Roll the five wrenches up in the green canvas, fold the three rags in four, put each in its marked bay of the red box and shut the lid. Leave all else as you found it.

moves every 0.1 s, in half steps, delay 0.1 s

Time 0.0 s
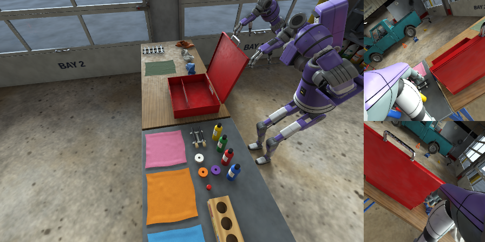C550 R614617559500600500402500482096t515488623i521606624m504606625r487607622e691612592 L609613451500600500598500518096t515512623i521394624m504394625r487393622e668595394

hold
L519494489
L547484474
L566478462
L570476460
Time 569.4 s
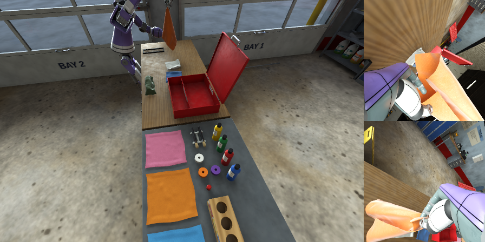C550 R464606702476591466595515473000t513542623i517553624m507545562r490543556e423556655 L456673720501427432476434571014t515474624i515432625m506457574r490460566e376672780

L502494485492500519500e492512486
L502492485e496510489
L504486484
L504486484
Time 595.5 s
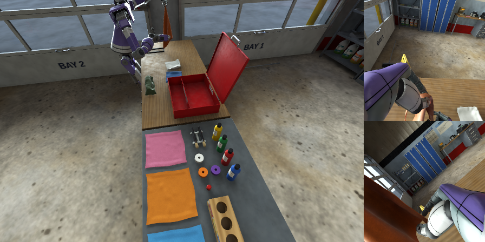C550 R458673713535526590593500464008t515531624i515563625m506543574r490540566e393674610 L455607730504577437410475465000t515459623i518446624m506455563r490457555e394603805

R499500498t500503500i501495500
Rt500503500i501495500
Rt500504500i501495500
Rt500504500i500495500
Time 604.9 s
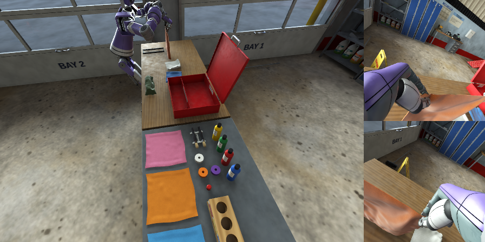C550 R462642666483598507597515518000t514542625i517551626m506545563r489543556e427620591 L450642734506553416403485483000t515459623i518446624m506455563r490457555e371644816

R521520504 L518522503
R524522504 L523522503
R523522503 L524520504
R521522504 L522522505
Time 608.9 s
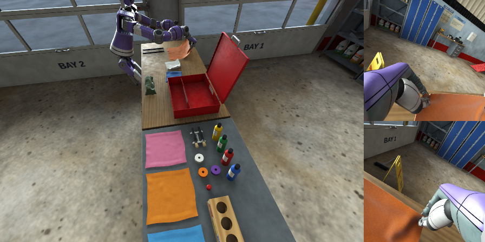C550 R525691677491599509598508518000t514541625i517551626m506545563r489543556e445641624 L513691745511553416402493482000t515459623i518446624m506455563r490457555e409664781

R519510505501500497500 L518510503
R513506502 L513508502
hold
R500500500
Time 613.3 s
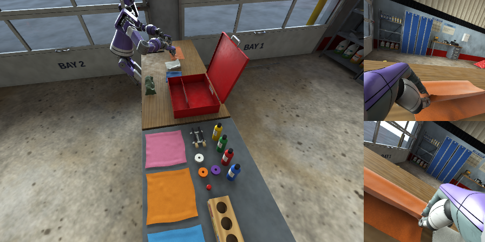C550 R474706666521597514596476517000t514541625i517551626m506545563r489543556e413649586 L461706735523566429403516483000t515459623i518446624m506455563r490457555e360676800

R485516495503500489500 L488516496506500494500
R490514499502500492500 L492512498505500497500
R493514500501500495500e497504499 L493510497503500498500
R493512500501500495500 L493510497
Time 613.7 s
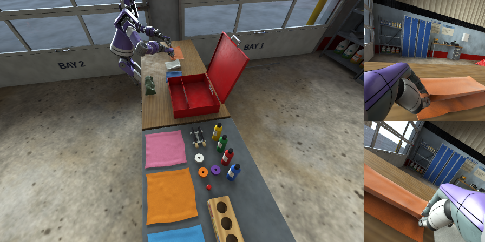C550 R471709665529594515593468517000t514541625i517551626m506545563r489543556e410651585 L458709734527569433404521483000t515459623i518446624m506455563r490457555e356678797

R496506498 L495506499502500499500
hold
hold
hold
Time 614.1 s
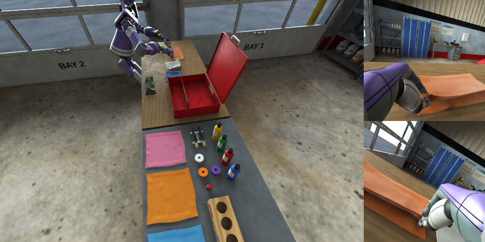C550 R470711665531594516593466517000t514541625i517551626m506545563r489543556e409651584 L457711733527570434404522484000t515459623i518446624m506455563r490457555e355679796

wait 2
Rt503520492i503481491m500500501r500500501 Lt501488496i501513495
Rt502510496i501492496m500499505r501499505 Lt501490496i501512495
Rt501499499i499503499m500498508r500500507 Lt501491497i501511496
Rt501495500i499505500m500500506r500498508 Lt501492497i501509497
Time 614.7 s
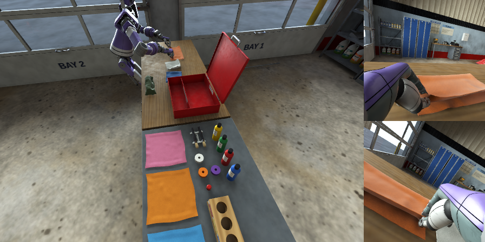C550 R470711665531594516593466517000t514541625i517552626m506545564r490542557e409651584 L457711733527570434404522484000t515459623i517446624m506455563r490457555e355679796

Rt502495500i499505500m500500506r500498506 Lt502493498i501508498
Ri500503500m500499504 Lt502494498i501507498
Rt500496500i499504500m500499503 Lt502495498i501505498m500500501r500500501
Lt501500500i500500499m500500502r500501505
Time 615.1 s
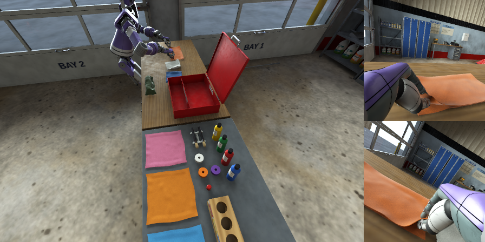C550 R470711665531594516593466517000t515537624i516557625m506544572r490540565e409651584 L457711733527570434404522484000t514460623i517446625m506455563r490457555e355679796

Rt500498500 Lt500504501i499495501m500501507r500502508
Ri500501500 Lm500501510r500500507
Rt500497500i500503500 Lt500508501i498492501r500501505
Li499495500m500500505r500501503
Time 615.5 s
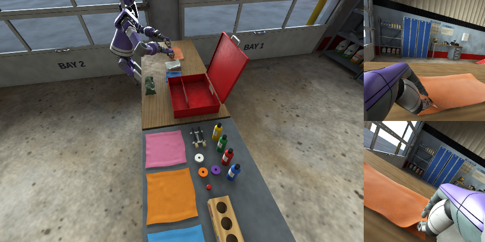C550 R470711665531594516593466517003t515534624i516560625m506543574r490540566e409651584 L457711733527570434404522484000t515463624i516442625m506457570r490458563e355679796

Rt500498500
Lt501500500i500500501
Rt500497500i499503500 Lt501503500i500497500
Lt500503500
hold
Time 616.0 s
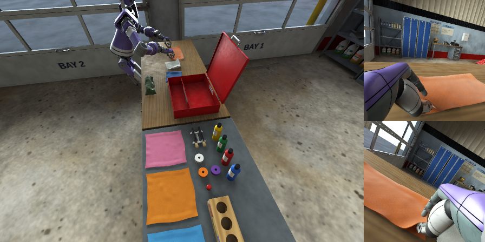C550 R470711665531594516593466517008t515530624i516563625m506543574r490540566e409651584 L457711733527570434404522484007t515469624i515437626m506457575r490459566e355679796

Rt501500500 Lt499500500i500499500
R496500500t500499500i500501500 L498500501t500501500i500499500
R492498498t501500500 L494496501
R489498497t500498500i500502500 L491494501i499498500
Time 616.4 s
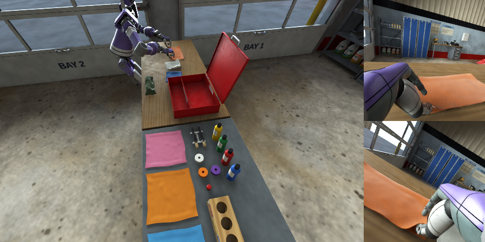C550 R470711665531594516593466517011t515528624i515565625m506543574r490540566e409651584 L457711733527570434404522484010t515471624i516435625m506457575r490459566e355679797

R486496497t500499500i500501500 L489494502i499499500
R486496497t500498500i500502500 L489494502t500501500i500499500
R486498497t500499500i500501500 L491492501
R487498498t500498500i500502500 L492492502t500501500i500499500
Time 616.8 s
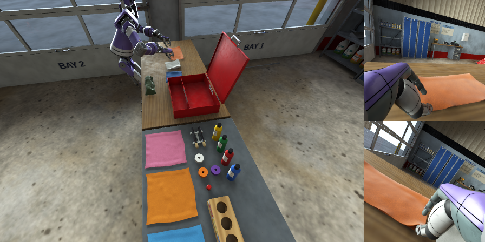C550 R467710664531594516593466517013t515527624i515566625m506543574r490540566e408651583 L455709734527570434404522484012t515472624i515434625m506457575r490459566e353678797

R487496498t500499500i500501500 L490494503
R489490497498498501500t500498500i500502500 L491488501504500502500t500502500i499498500
R493480497499494505500t500499500i500501500 L493478500509502506500t500501500i500499500
R496474498498492508500t500499500i500502500 L496472500511506507500t500502500i500498500
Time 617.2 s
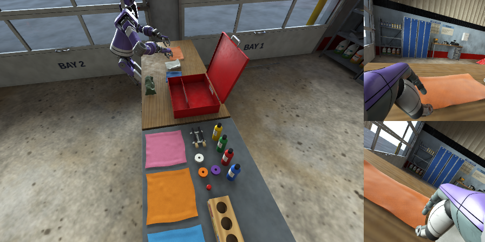C550 R464709664531594516593466517015t515525624i515568625m506543574r490540566e407650582 L453707734527571434404521484013t515473624i515433625m506457575r490459566e351677798

R497474499498492508500i500501500 L496474500514506508500t501500500i500499500
R496472500498492508500t500498500i499502500 L496472500514506508500t501501500i500498500
R495472499498492508500t500499500i499501500 L495470499514506508500t500501500i500499500
R504472502496486509500t500498500i500501500 L497472495518510506500t500502500i500498500
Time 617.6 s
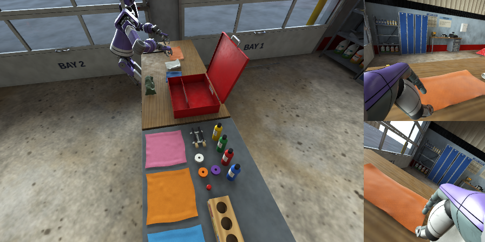C550 R463703664524596516593472524017t515524624i515570625m506543574r490540566e406644580 L452701734520578441402517490015t515475624i515432625m506457575r490459566e355674802

R517472509494480509500t500499500 L503474489521518504500t500501500i500499500
R525474511492476507500t500498500i500501500 L503476486523522503500t500502500i500498500
R526472512491474508500t500499500 L503474486523524503500t500501500i500499500
R526472512490474506500t500499500i499502500 L502472485523526500500t500502500i500498500
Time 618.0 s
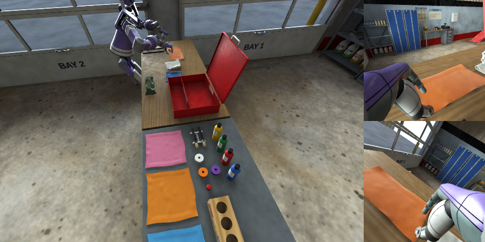C550 R465698665517597514591479535019t515523624i515570625m506543574r490540566e408640580 L451697733512586450401515501017t515476624i515430625m506457575r490459566e364670804

R526472512490474506500i500501500 L504472484523524500500t500501500i500499500
R526472512491476508500t500498500i500502500 L504474484522524501500t500502500i500498500
R526472512491474508500t500499500i500501500e530480515 L504474484523524503500t500501500i499500500
R526474512491474508500t500498500i500501500 L502474485523524503500t500502500i499498500
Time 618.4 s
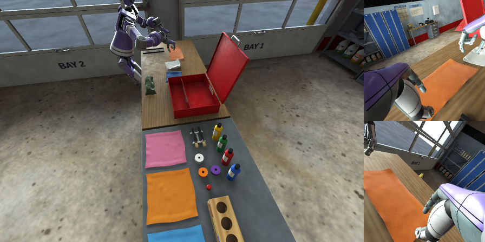C550 R471691667509599509582488556021t515522624i515572625m506543574r490540566e414637582 L452690730503594467404511524020t515478624i516428625m506457575r490459566e375667804

R526472512492476507500t500499500 L502474485522524501500t500501500i500499500
R523474512491476508500t500498500i500501500 L502476485522524501500t500502500i500498500
R525472511490474506500i500501500 L502474485522522501500
R520478509493480504500 L503482489517516501500
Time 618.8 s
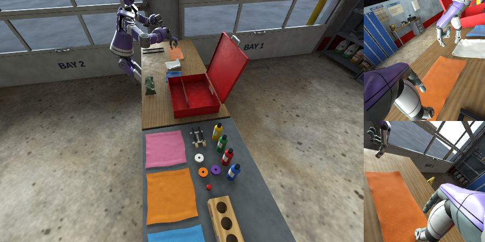C550 R476685670502600503570497571023t514520624i515573625m506543574r490540566e421634586 L452685727497599483410504543023t515479624i515427625m506457575r490459566e387664801

L501492495
hold
hold
R501502502500498500500i500501500 L501502497500504500500
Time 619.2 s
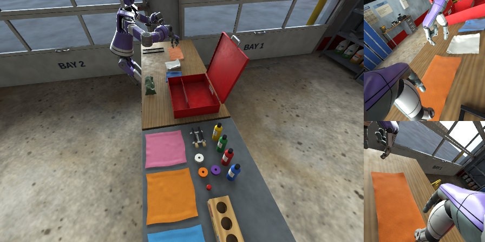C550 R479683671500600500564500577024t514519624i515574625m506543574r490540566e424633589 L452683726495600491413500549024t515480624i515426625m506457575r490459566e392662799

R508510514500488500500 L506510487501514497500t500501500
R515518528502476499500 L508520474501524497500
R516522535502470499500 L509524469501530497500
R515524533502468499500 L509524469501532495500t500501500i500499500
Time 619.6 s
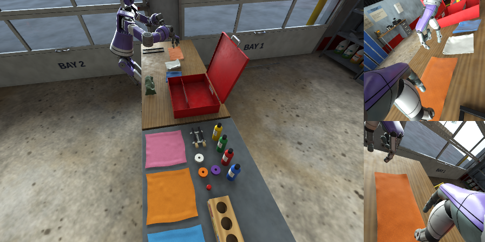C550 R480685674500600500556500583025t514519624i515575625m506543574r490540566e426634592 L453685723495600492419501558024t515481624i515426625m506457575r490459566e394663798

R517522532502468499500 L510524470501532495500
R517522532502470499500t501499500i500501500 L509524469501530495500
R517522532502470499500 L507522470501530495500
R517522532502470499500 L507522470502530496500t500501500i500499500
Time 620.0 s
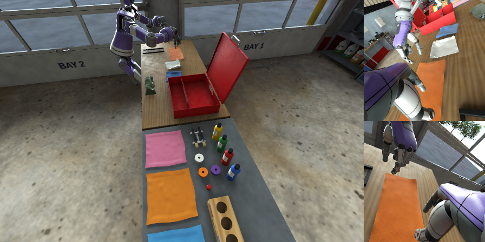C550 R484690682501600501534498594025t515519624i515575625m506543574r490540566e432638599 L455690716497600495435502576026t515482624i515425625m506457575r490459566e397665793

R517522532502470499500t500499500 L509524469502530496500
R517522532500468500500 L509524469500532496500
R518522534500468500500e528510551 L509524469500532496500
R515524533502472499500 L510524470502528496500
